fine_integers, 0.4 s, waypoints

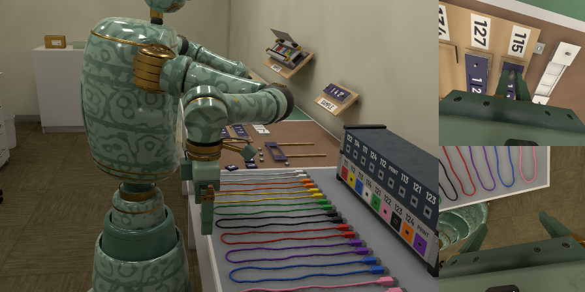R 159 -580 159, 0 0 -100, 0 -100 0, 110. L 429 444 55, 0 0 -100, 100 -1 0, 15. Base. Camera 74 -1277 557, 15 93 -34, 99 -15 3
15930,-58001,15895,31415,0,-9,11000,42941,44351,5512,-22323,-22059,-46,1487,0,0,0

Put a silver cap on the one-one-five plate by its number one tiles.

15935,-58018,15884,31416,-1,-3,11000,42981,44350,4217,-22337,-22066,-76,804,-1,-6,4
